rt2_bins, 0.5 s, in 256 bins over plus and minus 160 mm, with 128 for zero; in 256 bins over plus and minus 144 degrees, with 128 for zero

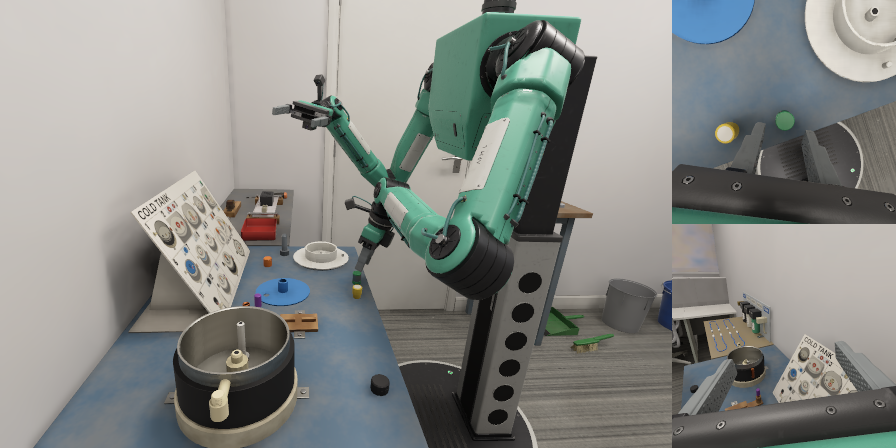R 535 -56 432, 44 89 -8, 88 -42 21, 110. L 342 72 65, 27 -12 -96, -45 -89 -2, 42. Base. Camera 466 941 471, -5 -95 -32, -100 4 4

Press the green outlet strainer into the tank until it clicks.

0 128 128 128 128 128 128 0 135 124 100 128 128 128 158 128 128 128
